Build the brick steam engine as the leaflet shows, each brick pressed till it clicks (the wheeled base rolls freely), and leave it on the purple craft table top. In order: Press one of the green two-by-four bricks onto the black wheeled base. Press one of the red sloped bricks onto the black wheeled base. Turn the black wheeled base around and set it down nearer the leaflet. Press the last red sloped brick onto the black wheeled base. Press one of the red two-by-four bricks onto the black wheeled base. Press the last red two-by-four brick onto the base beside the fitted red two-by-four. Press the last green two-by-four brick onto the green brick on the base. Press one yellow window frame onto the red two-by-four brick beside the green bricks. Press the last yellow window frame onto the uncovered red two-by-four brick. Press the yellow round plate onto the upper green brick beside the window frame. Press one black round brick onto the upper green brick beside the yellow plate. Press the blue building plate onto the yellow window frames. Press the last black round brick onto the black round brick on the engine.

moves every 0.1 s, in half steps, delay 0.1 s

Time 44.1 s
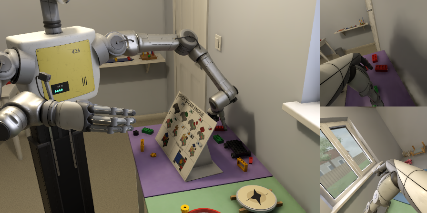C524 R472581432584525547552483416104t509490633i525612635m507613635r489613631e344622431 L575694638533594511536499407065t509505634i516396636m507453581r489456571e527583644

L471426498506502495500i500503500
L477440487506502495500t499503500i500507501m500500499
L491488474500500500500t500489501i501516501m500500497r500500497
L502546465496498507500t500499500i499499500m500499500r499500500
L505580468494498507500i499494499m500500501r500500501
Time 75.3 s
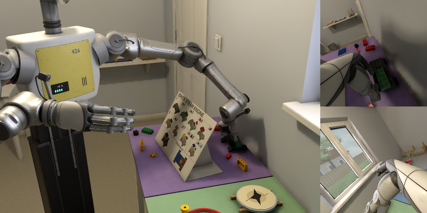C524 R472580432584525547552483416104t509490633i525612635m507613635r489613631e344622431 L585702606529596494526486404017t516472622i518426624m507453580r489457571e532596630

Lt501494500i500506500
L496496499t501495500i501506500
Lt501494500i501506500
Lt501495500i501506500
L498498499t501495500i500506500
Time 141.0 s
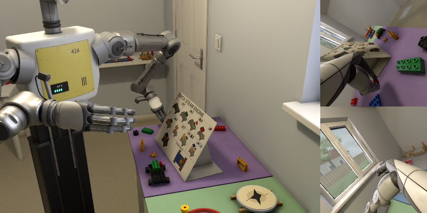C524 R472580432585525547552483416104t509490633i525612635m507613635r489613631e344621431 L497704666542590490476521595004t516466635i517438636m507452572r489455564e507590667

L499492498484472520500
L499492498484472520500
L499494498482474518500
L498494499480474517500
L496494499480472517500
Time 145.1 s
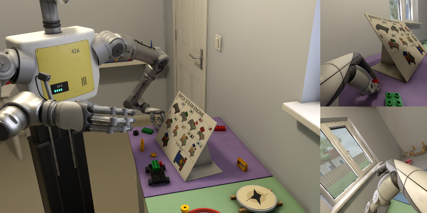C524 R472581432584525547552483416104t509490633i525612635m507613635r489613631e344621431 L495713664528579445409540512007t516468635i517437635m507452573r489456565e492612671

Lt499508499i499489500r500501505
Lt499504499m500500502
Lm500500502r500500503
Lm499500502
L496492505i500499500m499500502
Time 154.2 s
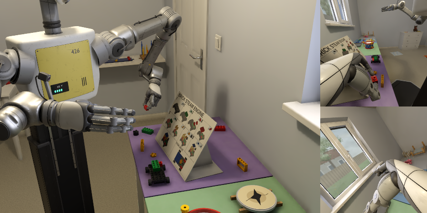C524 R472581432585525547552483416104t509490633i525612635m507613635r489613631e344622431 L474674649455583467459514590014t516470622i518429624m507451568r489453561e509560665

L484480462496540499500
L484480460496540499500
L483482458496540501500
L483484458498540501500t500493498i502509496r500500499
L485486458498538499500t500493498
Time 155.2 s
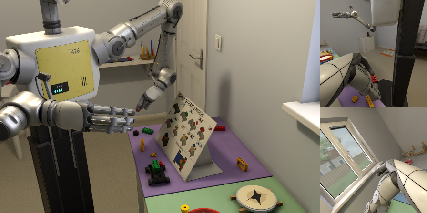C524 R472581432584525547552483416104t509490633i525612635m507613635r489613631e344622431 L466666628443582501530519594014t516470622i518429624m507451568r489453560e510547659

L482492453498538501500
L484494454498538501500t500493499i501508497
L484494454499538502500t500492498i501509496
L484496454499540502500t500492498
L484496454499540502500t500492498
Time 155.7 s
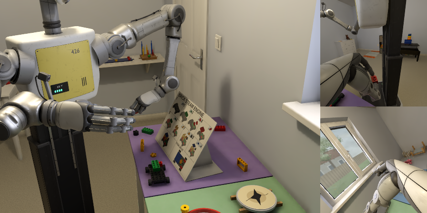C524 R472580432584525547552483416104t509490633i525612635m507613635r489613631e344622431 L463665616446582520560521577014t516470622i518429624m507451568r489453560e513553659

L484496454499538502500t500492498e531560478
L484498454499538502500
L484498454499538502500
L484500454500538500500t500494499i501507497
L484500454500540500500t500495499
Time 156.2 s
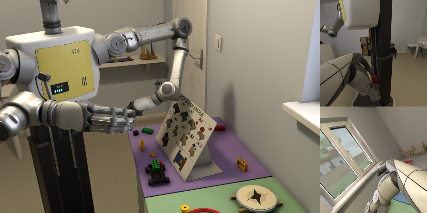C524 R472581432584525547552483416104t509490633i525612635m507613635r489613631e344621431 L459665604456581538583522551014t516470622i518429624m507451568r489453560e521569653

L486500454500540500500t500495499i501506497
L487502452500538500500t500497499i501504498m500501501r500501502
L489504453500538500500t500497499m500501502r500501503
L488506455500538500500t500497499m500501503
L490508455500538500500r500501502
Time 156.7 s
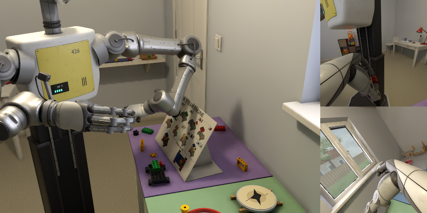C524 R472581431584525547552483416104t509490633i525612635m507613635r489613631e344621431 L457666592472582551596522518014t516470622i518429623m507452569r489454562e531590635

L489510457501540498500
L493512459501540498500
L495514459501538498500
L498518462501538498500
L500522465499538498500
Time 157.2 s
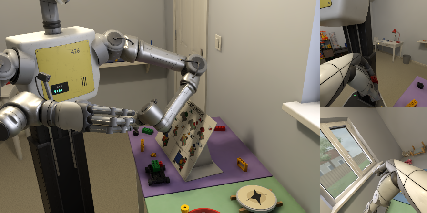C524 R472581431585525547552483416104t509490633i525612635m507613635r489613631e344621431 L457669581493581558596521483013t516470622i518429623m507452571r489455564e535607608

L503522468498538499500t500495499i500505498
L508526473499540498500i501506498m500500499r500499499
L510528478499540498500t500494499i501507497m500500498r500499498
L512530481499538498500t500493499i501508497m500499498
L513530483499538498500t500492498m500499498r500499498
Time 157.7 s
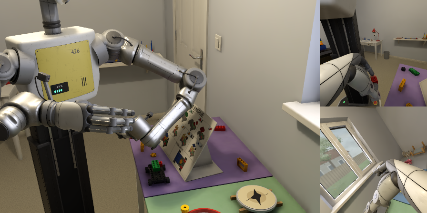C524 R472581431585525547552483416104t509490633i525612635m507613635r489613631e344621431 L460677573515582556584519450013t516470622i518429623m507452570r489454562e531616584

L514532487497538497500t500492498
L516532488497540497500t500492498
L517532490497540497500t500492498
L517530490497538497500
L517530490497538497500e481492436
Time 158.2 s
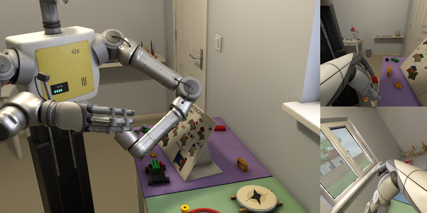C524 R472581431585525547552483416104t509490633i525612635m507613635r489613631e344621431 L465685569535582545561516423014t516470622i518429624m507451568r489453561e526620568

L519530493497538497500e481482428
L519532493494538498500e478488438
L519532493494538498500e477502456
L523532494494538498500e478496454
L533540495496532499500e482486453
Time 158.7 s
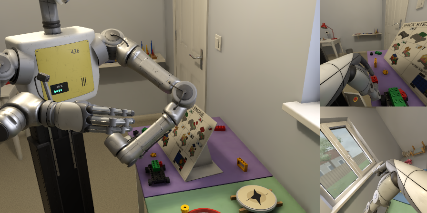C524 R472581431585525547552483416104t509490633i525612635m507613635r489613631e344621431 L472695565551583525528512405014t516470622i518429624m507451568r489453561e519619551

L540546493496522499500e489488472
L537544494498512499500
L530536498
L516520501
Lt500494499
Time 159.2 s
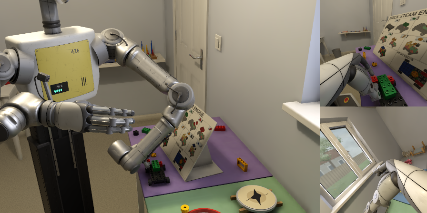C524 R472581431585525547552483416104t509490633i525612635m507613635r489613631e344621431 L480705563553582518517511402014t516470622i518429624m507451568r489453561e517618548

Lt500495499i501507497
Lt500497499i501504498
Lt500497499m500501502r500501502
Lt500497499m500501503
L501500504r500501502
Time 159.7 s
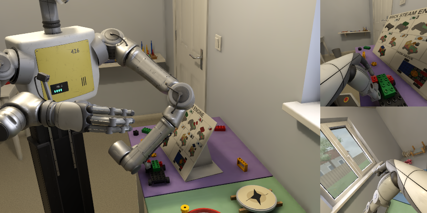C524 R472581431585525547552483416104t509490633i525612635m507613635r489613631e344621431 L480705563553583518517510402014t516470622i518429623m507452569r489454562e517618548

hold
hold
hold
L503504505494498500500
L507510506490496499500
L507512506492498500500
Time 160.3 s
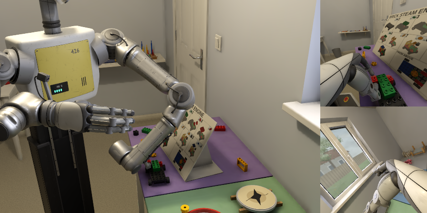C524 R472581431585525547552483416104t509490633i525612635m507613635r489613631e344621431 L481706564553583517518509402014t516470622i518429623m507452571r489455563e518618549

L503510505
L499506502
hold
hold
hold
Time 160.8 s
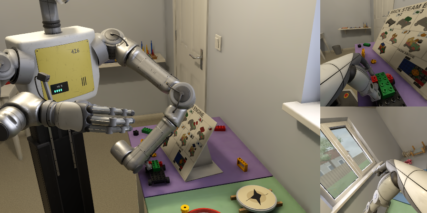C524 R472581431585525547552483416104t509490633i525612635m507613635r489613631e344621431 L481708564553583515519505402014t516470622i518429623m507452571r489455563e519619550

L501500502
L500502500
L500504500
L499504502
hold
hold
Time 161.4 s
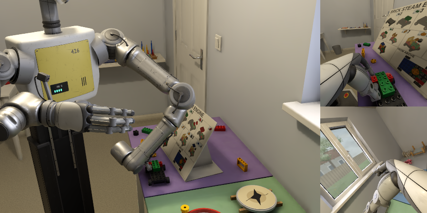C524 R472581431585525547552483416104t509490633i525612635m507613635r489613631e344621431 L481709564553583515519506402014t516470622i518429623m507452571r489455563e518619550

hold
L499502502t500496500m500500501r500500501
Lt500495499i500505498
Lt500496500i500504499m500500499r500500499
Lt500496499i500506498m500500499
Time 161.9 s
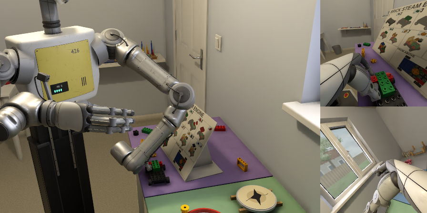C524 R472581431585525547552483416104t509490633i525612635m507613635r489613631e344621431 L481709564553583515519505402013t516470622i518428623m507452572r489455564e518619550

Lt500495499i501507498m500500498
Lt500494499r500499499
Lt500493499i501508497m500499498r500499498
L502502501499500502500t501492499i502509497
L502502501498500508500
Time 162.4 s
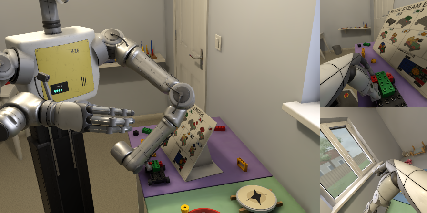C524 R472581431585525547552483416104t509490633i525612635m507613635r489613631e344621431 L481709564553584515519505402014t516470622i518429623m507451569r489454561e518619550

L501502502497500510500t500493498m500500499
Lt501493498
L501502502
hold
hold
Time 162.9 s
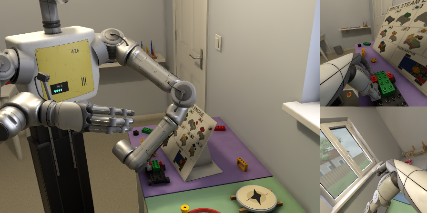C524 R472581431585525547552483416104t509490633i525612635m507613635r489613631e344621431 L481709564549586514518505402013t516469622i519428624m507451568r489454561e520618551

hold
L501502502499500502500
Lt500495499i500507498
L501500504t500499500i500502500
L501498504t500501500i500499500
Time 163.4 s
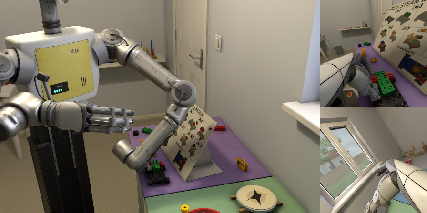C524 R472581431585525547552483416104t509490633i525612635m507613635r489613631e344621431 L481709564548586514518505402014t516470622i518428624m507451568r489454561e520618552

L501488502
L500478500t500501500i500499500
L497474495t500502500i500498500m500501502r500501502
L496476491m500501506r500502505
L500478494t500502500m500502508r500501506
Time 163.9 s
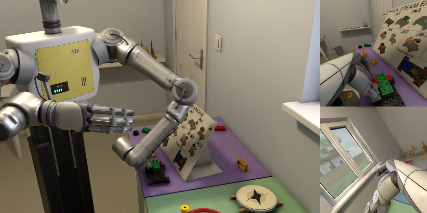C524 R472581431585525547552483416104t509490633i525612635m507613635r489613631e344621431 L481705563548586513518505402016t516471622i518426624m507452569r489454562e521615551

L500482500i499500500m500501508r500501506
Lm500500506r500501505
L499498502r500501504
hold
Lm500500501
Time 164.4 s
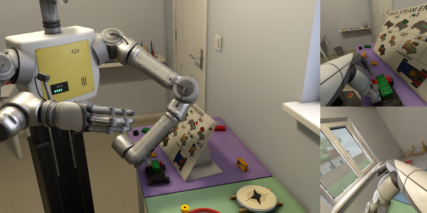C524 R472581431585525547552483416104t509490633i525612635m507613635r489613631e344621431 L481702562548586514518505402017t516473622i517426624m507453579r489457571e522613551

Lt500498500i500502500
Lt501495500i501505500
Li501505500
Lt501495500i501505500
Lt501495500i501505500
Lt501495500i500505500
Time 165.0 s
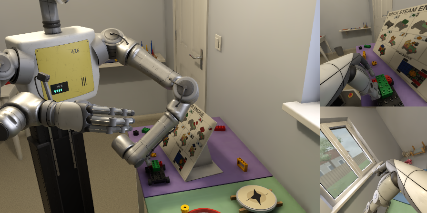C524 R472581431585525547552483416104t509490633i525612635m507613635r489613631e344621431 L481702562548586514518505402007t517466622i519433624m507453580r489457571e522613550

Lt501495500i500505500
L499498504t501495500i500505500
L499500504t501495500i501506500
L501506504t501495500i501506500
L501512502t501495500i501506499
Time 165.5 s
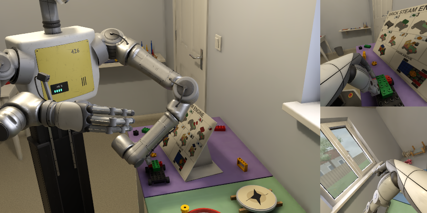C524 R472581431585525547552483416104t509490633i525612635m507613635r489613631e344621431 L481702562548586514518505402000t518459622i519440624m507453580r489457571e522614551

L499512502t500498500i500502499
L499510502t500497499i500504498m500500499
L502510501t501494498i501507497m500500497r500500497
L504512501t501492497i502508496m500500496
L506516502498500499500t500493498m500500496r500500497
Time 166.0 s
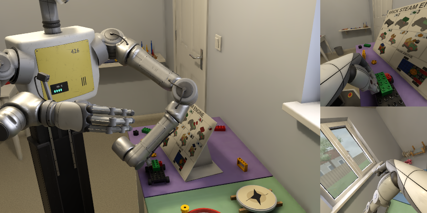C524 R472580431585525547552483416104t509490633i525612635m507613635r489613631e344621431 L481705562549586514518505402000t519455622i520444623m507453578r489456569e521615551

L504518501i501507497m500500497r500500497
L504516501t500494499m500500497r500500497
Lt500494499m500500497r500500497
Lt500494499m500500497r500499497
Lt500494499m500500497r500499497
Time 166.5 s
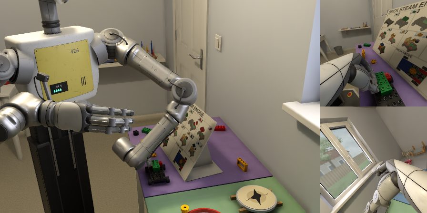C524 R472581431585525547552483416104t509490633i525612635m507613635r489613631e344621431 L482705562549586513518505402000t519455620i521444622m507453572r489456564e521615551

Lt500494499m500500497r500499497
L501512502
L501506504t500494499m500499498r500499499
L499500504
L497498503t500494499m500498499r499498499
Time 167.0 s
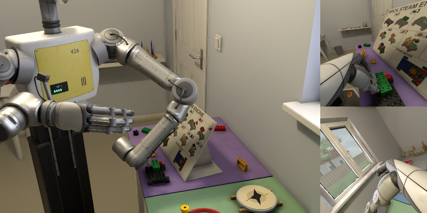C524 R472581431585525547552483416104t509490633i525612635m507613635r489613631e344621431 L482705562549586513518505402000t519455621i520445622m507452568r489455561e521615551

L498496501
L498496501502500501500
L499496502t500494498i500506497
L499496504t501493498i501507497
L499496504t500493498
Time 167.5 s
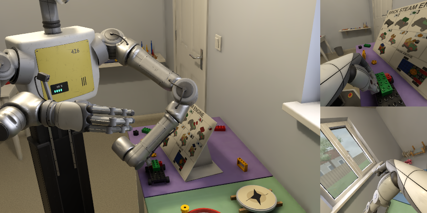C524 R472580431585525547552483416104t509490633i525612635m507613635r489613631e344621431 L481704562548586514518506402000t519456622i520444623m507451568r488453560e521615551

L499496502t500493497
Lt501492497i501508496
Lt501492497
Lt501493497i501507496
Lt500498499i500502498
L499498502t500499499m500501502r501501502
L498486501m500501504r501502503
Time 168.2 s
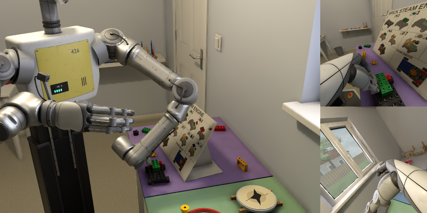C524 R472581431585525547552483416104t509490633i525612635m507613635r489613631e344621431 L481704562548586514518506402000t519456622i520444623m507451568r488453560e521615551

L492466500i501502499m500501504r500502504
L488448499m500501503
L486436498
L488438499i500502499m500500501r500500501
L490452499
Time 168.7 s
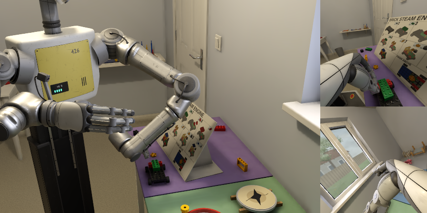C524 R472581431585525547552483416104t509490633i525612635m507613635r489613631e344621431 L479692562548586514518505402000t519456622i520444623m507453573r489455564e523610549

L494470500m500500501
hold
hold
hold
hold
Li500501500
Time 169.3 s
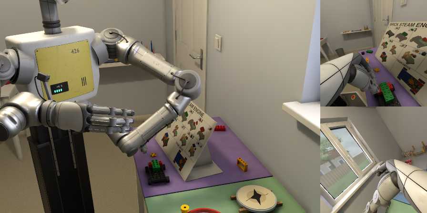C524 R472581431585525547552483416104t509490633i525612635m507613635r489613631e344621431 L478687561548586514518506402000t519456622i520443623m507453573r489455565e524606548

Lt499504504i499494505
Lt496520512i497474513m500500502r500501501
Lt492539513i496456512m500500505r500501503
Lt493539508i498458504m500500506r500501505
Lt495529500i500472496r500500505
Lt498517497i501488497
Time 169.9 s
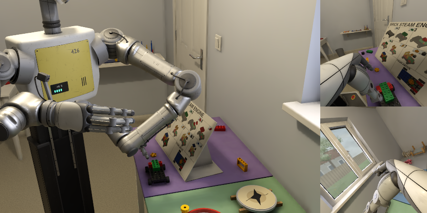C524 R472581431585525547552483416104t509490633i525612635m507613635r489613631e344621431 L478687561548586514518506402057t511497636i516395636m507453579r489457569e524606548

Lt498510497
Li500499500
L503498503t500499500i500506501
L519496512498500499500t501494500i500509501
L542490520t501493501i500508501
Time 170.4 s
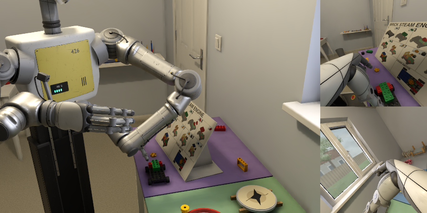C524 R472581431585525547552483416104t509490633i525612635m507613635r489613631e344621431 L478687561548586514518505402070t509508633i517392635m507453580r489456571e524606548

L563468528497498503500t501495500i500506500
L574444532494494505500t501495500
L578430533492494506500t501496500
L578426533492494506500t500496501i500505501
L578424533494494507500t500499500i499500500
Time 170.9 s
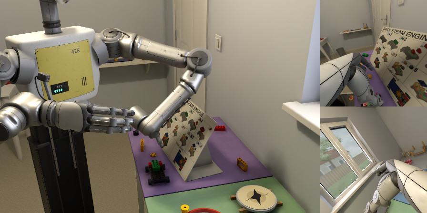C524 R472581431584525547552483416104t509490633i525612635m507613635r489613631e344621431 L496675568544589511521501402056t511499634i517400635m507453580r489456571e536589564

L577424530494496505500
L577424530495496503500
L575424530497496503500e499404606
L574424532497498503500
L576424532497498503500
